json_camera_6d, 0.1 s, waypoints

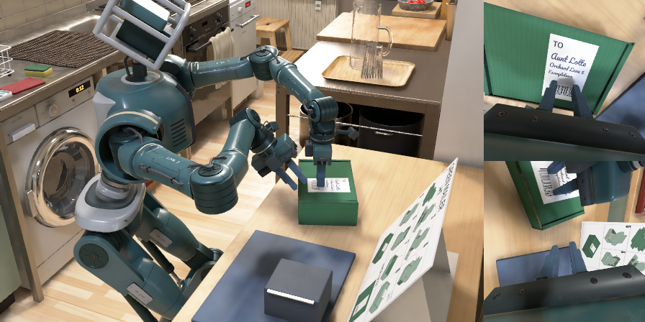R 142 53 1433, 65 69 31, 76 -54 -37, 20. L 217 50 1559, 3 88 47, -8 48 -88, 28. Base. Camera 1682, -2 -88 -47
{"right": {"position": [0.142, 0.053, 1.433], "rotation": [0.084, -0.475, 0.876, 0.758, -0.540, -0.366], "gripper": 0.020}, "left": {"position": [0.217, 0.050, 1.559], "rotation": [0.996, 0.013, -0.083, -0.079, 0.475, -0.876], "gripper": 0.028}, "base": [0.000, 0.000, 0.000]}

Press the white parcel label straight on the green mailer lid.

{"right": {"position": [0.150, 0.064, 1.410], "rotation": [0.082, -0.475, 0.876, 0.822, -0.466, -0.329], "gripper": 0.020}, "left": {"position": [0.207, 0.052, 1.562], "rotation": [0.997, 0.013, -0.072, -0.069, 0.477, -0.876], "gripper": 0.028}, "base": [0.000, 0.000, 0.000]}
